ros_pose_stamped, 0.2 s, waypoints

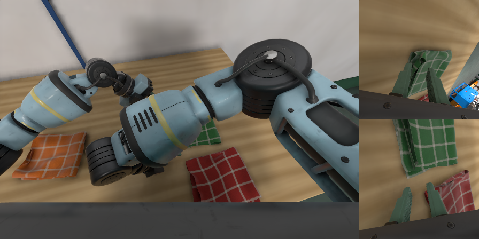R 366 21 841, 36 -54 -76, 15 -77 62, 27. L 544 77 864, 8 -64 -76, 23 -73 64, 27. Base. Head 0 55. Camera 195 0 1275, 57 0 -82, 0 -100 0
right_pose: {position: {x: 0.3662, y: 0.0211, z: 0.8412}, orientation: {x: 0.929, y: 0.131, z: 0.147, w: 0.313}}
right_gripper: {position: 0.0270}
left_pose: {position: {x: 0.5437, y: 0.0766, z: 0.8637}, orientation: {x: 0.930, y: 0.124, z: -0.002, w: 0.346}}
left_gripper: {position: 0.0272}
base: {forward: 0.0000, left: 0.0000, turn_left: 0.000}
head: {pan: 0.000, tilt: 0.960}

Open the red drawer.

right_pose: {position: {x: 0.3647, y: 0.0211, z: 0.8417}, orientation: {x: 0.929, y: 0.130, z: 0.146, w: 0.313}}
left_pose: {position: {x: 0.5443, y: 0.0780, z: 0.8643}, orientation: {x: 0.930, y: 0.124, z: -0.002, w: 0.346}}
base: {forward: 0.0000, left: -0.0001, turn_left: 0.000}
